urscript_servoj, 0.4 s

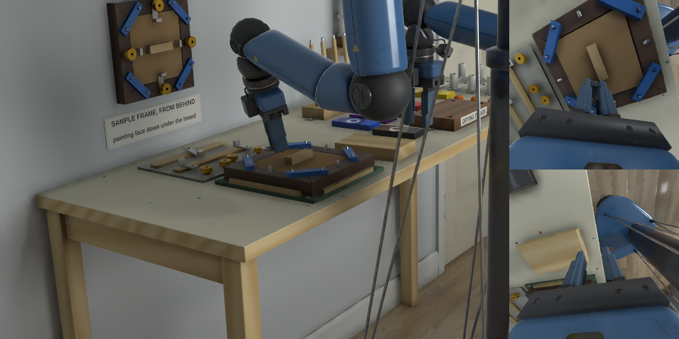R joints -26 -28 135 0 -107 -74, 239 -140 85, 0 0 -100, -99 -17 0, 32. L joints 0 -14 122 17 -105 70, 351 153 80, 5 -28 -96, -91 39 -16, 15. Torso joints 726. Base. Camera -863 1221 500, 74 -61 -28, -65 -76 -6
servoj([-0.4464, -0.4912, 2.3520, -0.0015, -1.8614, -1.2943]) # right
rq_move(168) # right
servoj([0.0013, -0.2483, 2.1370, 0.2990, -1.8280, 1.2279]) # left
rq_move(214) # left
set_torso([0.726])
set_base([0.000, 0.000, 0.0000])

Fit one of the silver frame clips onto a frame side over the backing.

servoj([0.2120, -0.3177, 2.1349, 0.4619, -1.8159, 1.5756]) # left
rq_move(255) # left
set_base([0.000, 0.000, -0.0001])
